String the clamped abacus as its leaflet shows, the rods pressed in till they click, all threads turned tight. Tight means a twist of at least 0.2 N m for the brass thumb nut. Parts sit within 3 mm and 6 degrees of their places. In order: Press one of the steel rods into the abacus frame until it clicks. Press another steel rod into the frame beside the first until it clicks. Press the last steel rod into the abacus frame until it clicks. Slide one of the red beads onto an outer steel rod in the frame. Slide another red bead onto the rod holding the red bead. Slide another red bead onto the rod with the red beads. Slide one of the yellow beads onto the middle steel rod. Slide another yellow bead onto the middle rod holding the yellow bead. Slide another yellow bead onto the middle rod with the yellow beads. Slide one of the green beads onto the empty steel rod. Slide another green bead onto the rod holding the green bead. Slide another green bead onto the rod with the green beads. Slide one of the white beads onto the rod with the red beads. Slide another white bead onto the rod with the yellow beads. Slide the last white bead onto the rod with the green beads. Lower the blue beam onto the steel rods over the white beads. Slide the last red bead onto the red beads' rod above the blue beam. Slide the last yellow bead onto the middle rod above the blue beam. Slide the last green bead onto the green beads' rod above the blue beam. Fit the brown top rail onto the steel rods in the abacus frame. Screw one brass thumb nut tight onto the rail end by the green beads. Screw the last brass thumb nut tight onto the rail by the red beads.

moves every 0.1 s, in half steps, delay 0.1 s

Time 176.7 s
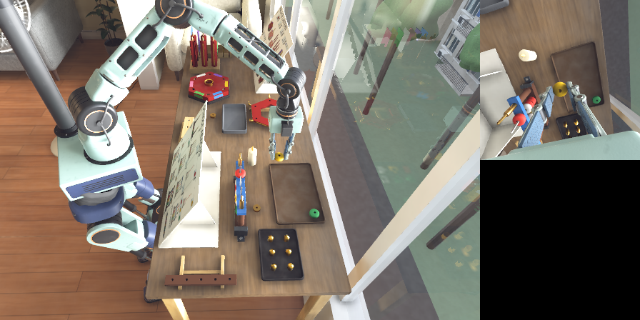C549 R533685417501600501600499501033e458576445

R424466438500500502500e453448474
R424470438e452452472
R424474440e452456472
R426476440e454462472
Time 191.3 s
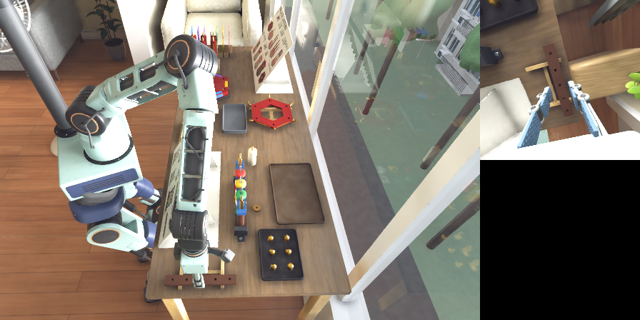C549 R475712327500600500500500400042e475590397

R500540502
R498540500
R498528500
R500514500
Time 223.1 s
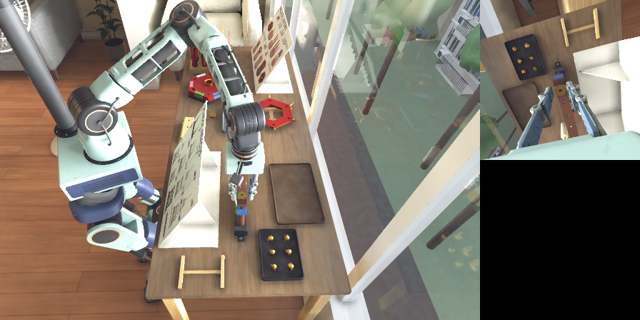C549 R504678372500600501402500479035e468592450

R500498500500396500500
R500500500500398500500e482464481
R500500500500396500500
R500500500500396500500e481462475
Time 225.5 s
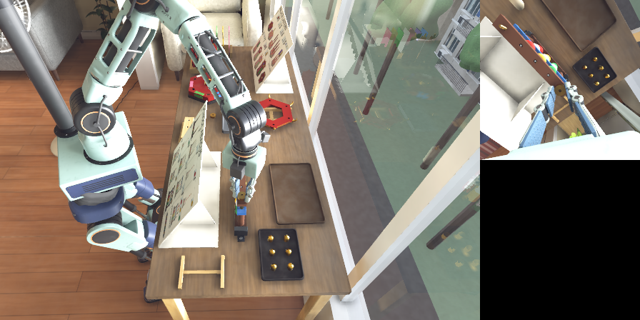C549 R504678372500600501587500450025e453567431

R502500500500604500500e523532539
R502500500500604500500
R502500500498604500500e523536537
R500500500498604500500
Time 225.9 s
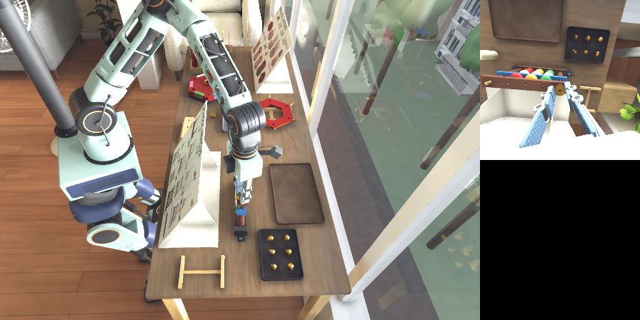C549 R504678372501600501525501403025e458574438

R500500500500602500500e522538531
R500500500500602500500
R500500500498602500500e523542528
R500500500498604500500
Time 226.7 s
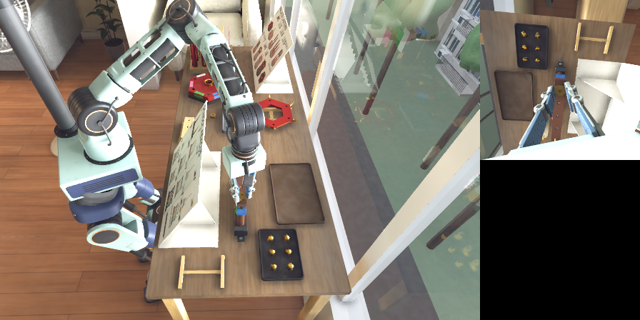C549 R504678372500600501401501483025e468593451

R502500500498604500500e517540515
R502500500500602500500
R502500500500604500500e514538512
R502502500500602500500
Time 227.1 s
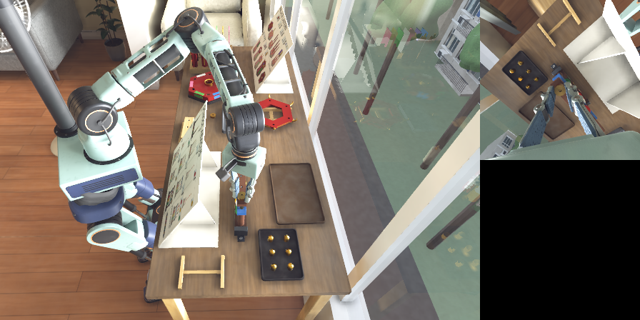C549 R504678372500600501419500558025e472601453

R502502500500602500500e512536510
R502502500500604500500
R502502500500604500500e511534506
R502502500498604500500
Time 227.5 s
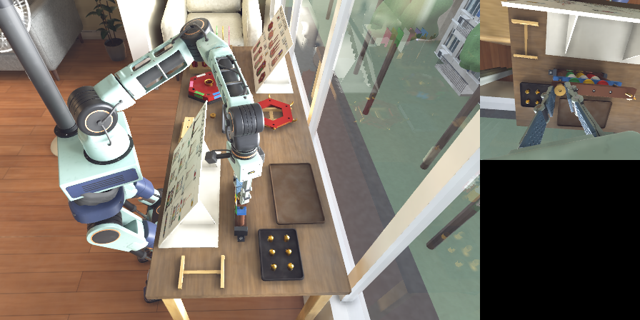C549 R504678372501600501484499599025e474608455

R502502500498602500500e509532505
R502502500500602500500
R502502500500602500500e509530503
R502502500500602500500
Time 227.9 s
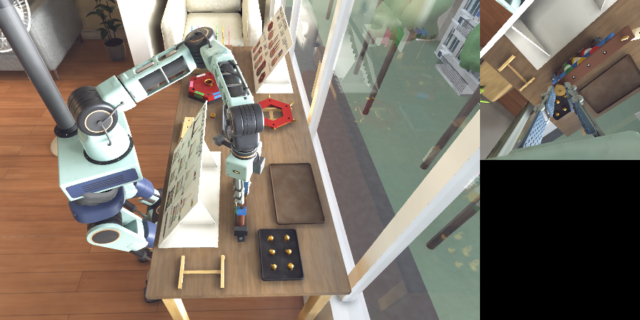C549 R504678372501600501550499587025e476613455

R502502500498596500510e506526501
R502502500500562500500
hold
hold
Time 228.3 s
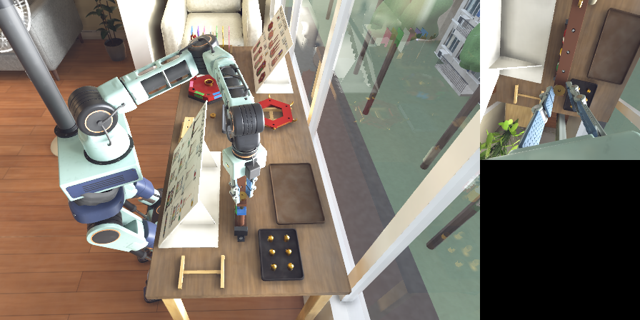C549 R504678372501600501588499547035e477618455

hold
hold
R498500500500456500500e498494500
R498500500500412500500
R500500500500400500500e492474501
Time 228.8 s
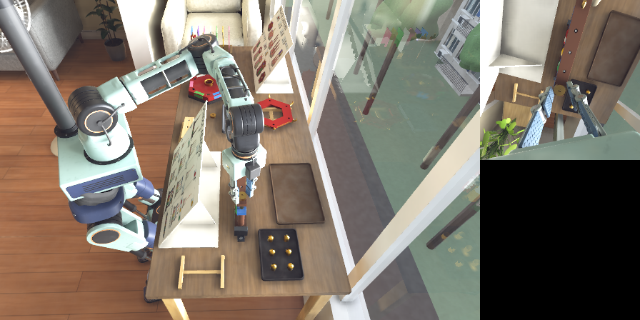C549 R504678372501600501575499566035e477616455

R500500500500398500500
R500498500500396500500e492474499
R500498500500396500500
R502500500500398500500e490472500
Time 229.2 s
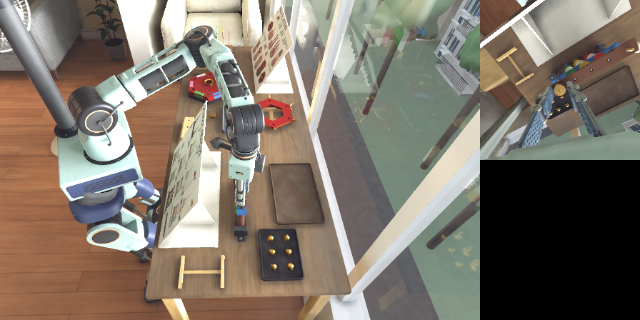C549 R504678372500600501516499599035e475611455

R500500500500398500500
R500500500500398500500e489470498
R500498500500396500500
R500500500500396500500e487466494
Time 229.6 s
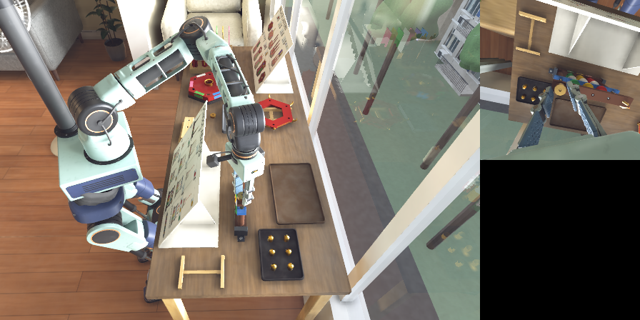C549 R504678372500600501443499582035e473605454

R500500500500398500500
R500500500500398500500e486466490
R500498500500396500500
R500500500500400500500e485466486
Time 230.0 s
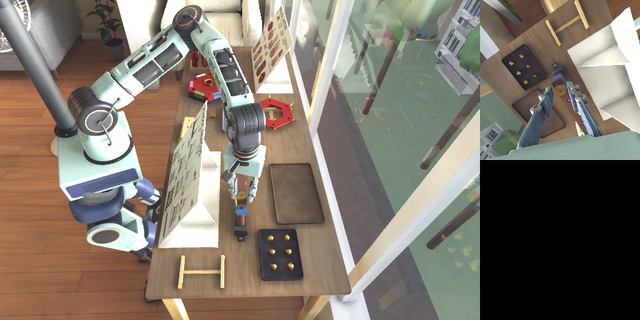C549 R504678372500600501400500507035e469594452

R500500500502398500500
R500500500500396500500e483464483
R500498500500396500500
R500500502500400500500e482464481
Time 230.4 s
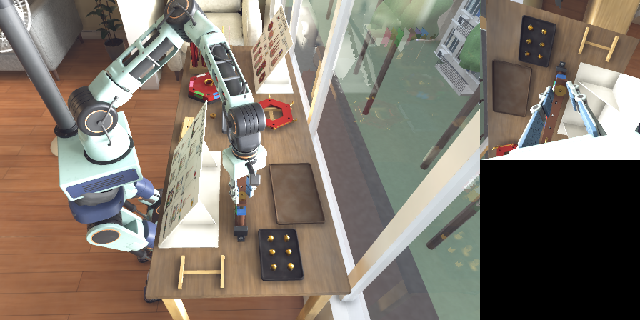C549 R504678372500600501425501434035e465586447

R500500500500398500500
R500500498500396500500e479464475
R500498498500398500500
R500500502500396500500e479464471
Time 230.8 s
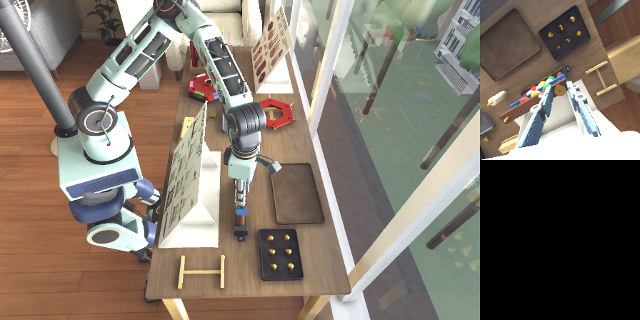C549 R504678372500600501492501400035e461578442

R500500502500396500500
R500500500500398500500e480470469
R500500500502398500500
R500500500502398500500e480472467
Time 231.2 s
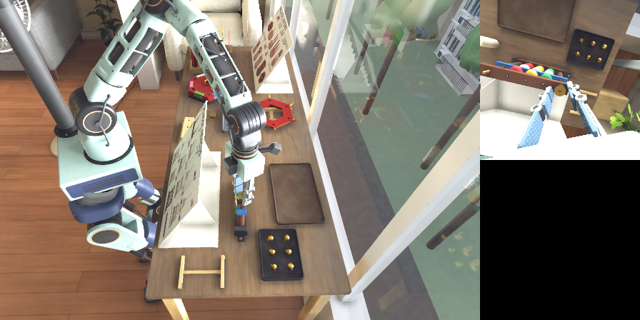C549 R504678372500600501566500425035e456571434

R500498500500406500500
R500500500500442500500
R500500500500480500500
hold
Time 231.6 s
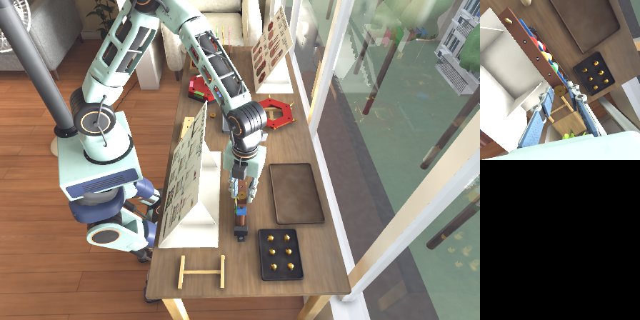C549 R504678372500600501596500471035e453567430

R500500500500500500478
hold
hold
hold
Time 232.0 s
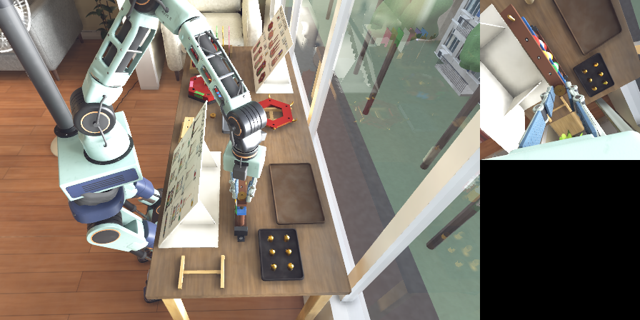C549 R504678372500600501596500471026e453567430

hold
hold
R502500500500544498500e507512519
R502500500500588498500
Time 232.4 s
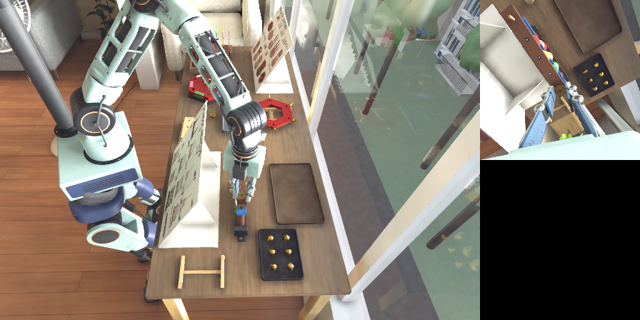C549 R504678372500600501595500467025e454568431

R502500500498604500500e521528539
R502500500498604500500
R502500500498602500500e523534537
R502500500500604500500
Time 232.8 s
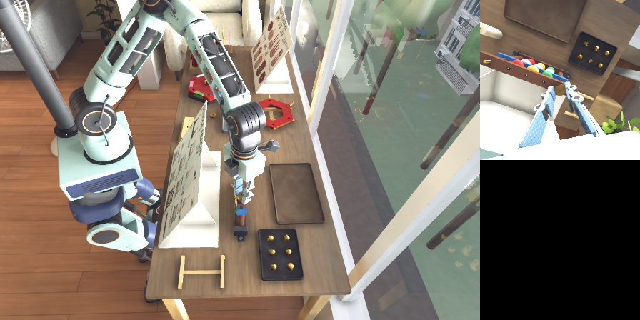C549 R504678372501600501545501411025e459574439

R502500500500604500500e524538534
R502500500498602500500
R502500500498602500500e521540529
R502500500500604500500
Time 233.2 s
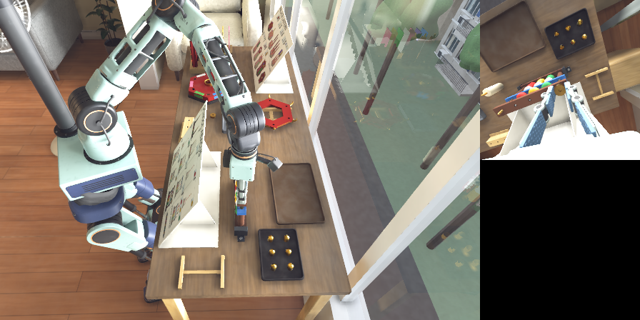C549 R504678372501600501478501403025e462580444

R502500500500602500500e521542525
R502500500500602500500
R502500500498604500500e518542521
R502500500498604500500
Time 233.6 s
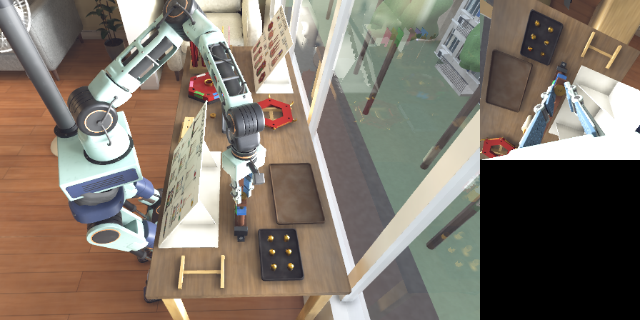C549 R504678372501600501416501446025e467589449

R502500500500604500500e517542517
R502500500500602500500
R502500500500604500500e516540511
R502500500500602500500
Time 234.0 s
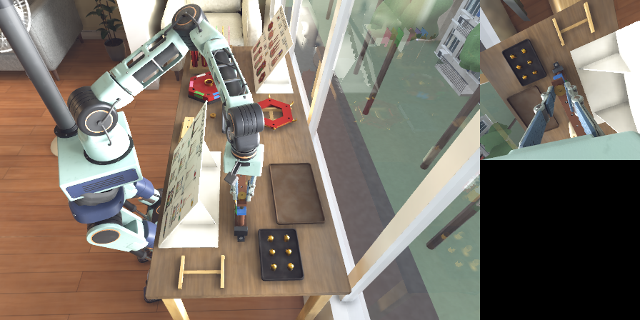C549 R504678372501600501405500532025e471600453

R502500500500604500500e514536510
R502500500500604500500
R502500500500602500500e511534506
R502500500500604500500
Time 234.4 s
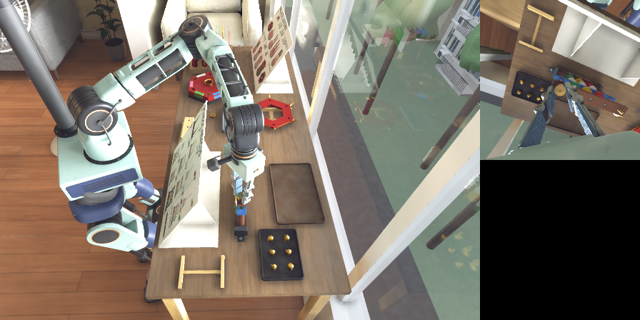C549 R504678372501600501447499585025e473605454

R502500500500604500500e511534504
R502502500500604500500
R500502500498604500500e509532503
R500502500498602500500
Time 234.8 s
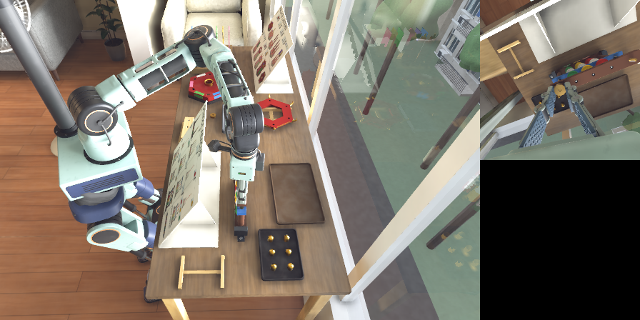C549 R504678372501600501523499597024e476612455

R500502500500604502500e508530501
R500502500500596502511
R500502500500558500500
R500500500500520500500
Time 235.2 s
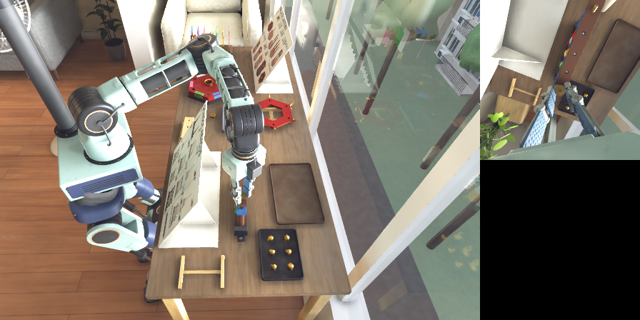C549 R504679372501600501586499550030e477618455

hold
R500500500
hold
hold
R500500500500456500500e498496502
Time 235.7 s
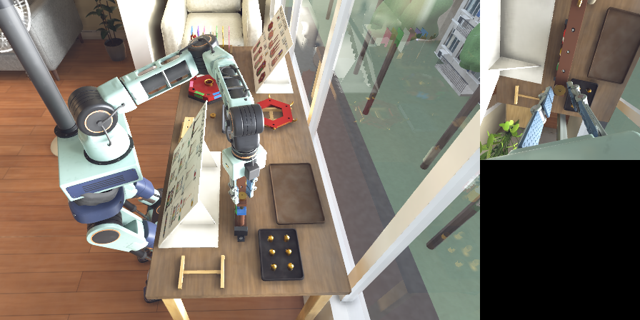C549 R504678372501600501588499547035e477618455

R500500500500412500500
R500500500500398500500e494476499
R498500500500398500500
R500500500500396500500e492474499
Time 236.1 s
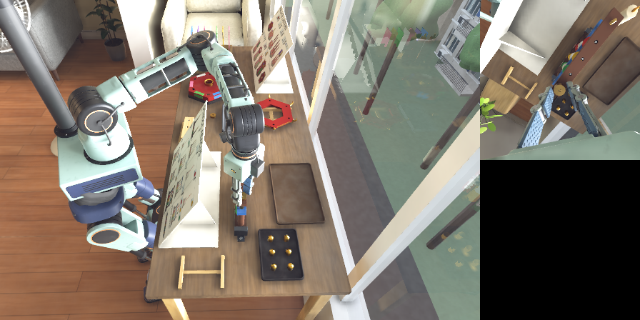C549 R504679372500600501545499589035e476613455

R500498500500398500500
R500498500500398500500e490472500
R500500500500396500500
R500500500500396500500e489470496
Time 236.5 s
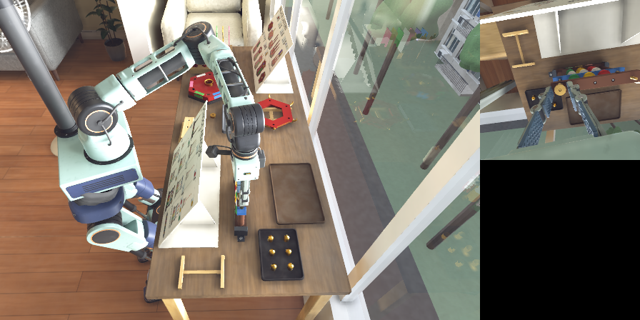C549 R504678372500600501478499598035e474608455

R500498500500396500500
R500500500500398500500e489468494
R500500500500398500500
R500500500500398500500e488468490
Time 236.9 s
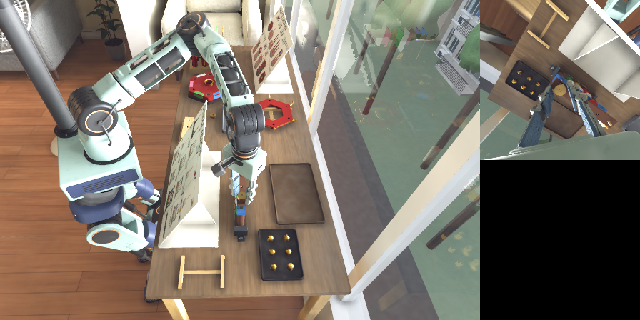C549 R504678372500600501415500553035e472601454

R500500500500396500500
R500500500500400500500e485466486
R500498500500398500500
R500498500500396500500e483462483
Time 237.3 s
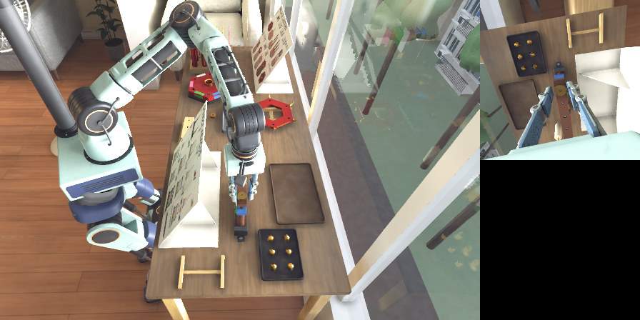C549 R504679372500600501405501469035e467591450

R500500500500396500500
R500500500500398500500e484464480
R500500500500406500500
R500500500500440500500
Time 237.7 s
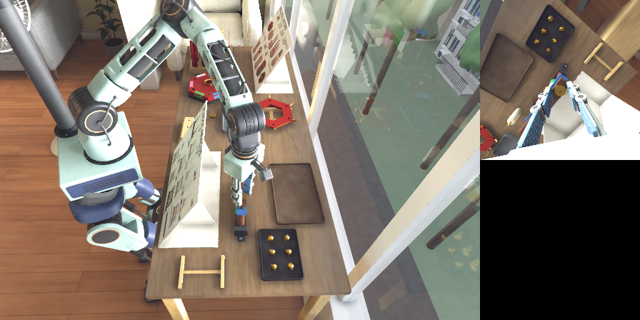C549 R504678372501600501455501411035e464583446

hold
hold
R500500500500500500478
R500500500
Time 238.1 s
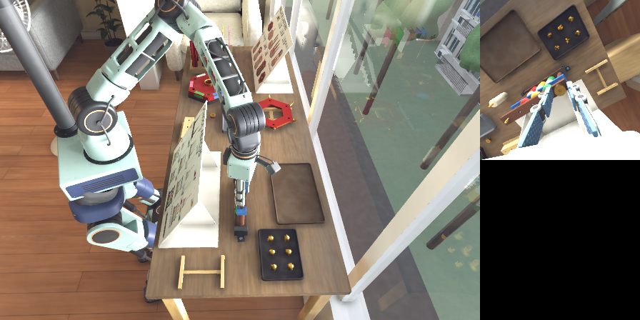C549 R504678372501600501471501404035e463582445

hold
hold
hold
hold
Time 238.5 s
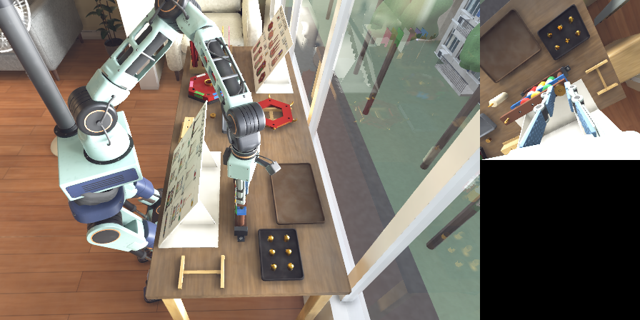C549 R504678372501600501471501404025e463581445

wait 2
R500500500500544500500e511522514
R500500500500590500500
R500500500500604500500e520542523
R500500500500604500500
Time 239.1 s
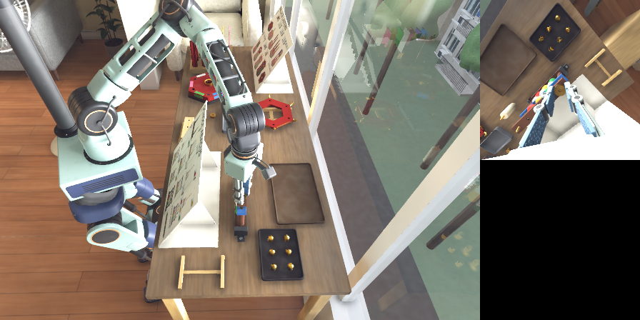C549 R504678372501600501441501419025e465585447

R500500500500604500500e520542519
R500500502500604502500
R500500502500604502500e517540515
R500500502500606500500
